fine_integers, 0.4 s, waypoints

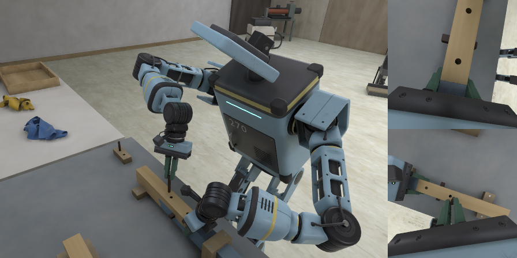R 494 1 170, 27 15 -95, 52 -86 1, 8. L 499 135 48, 0 -42 -91, -100 0 0, 44. Base. Camera 884 564 742, -57 -65 -50, -77 64 4
49393,121,17002,-29171,-8143,-4643,842,49937,13464,4824,19810,-19842,4346,4397,0,0,0

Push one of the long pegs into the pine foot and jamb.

49533,1432,15815,-29174,-8143,-4640,2,50026,13437,4824,19793,-19875,4350,3398,0,-3,-2
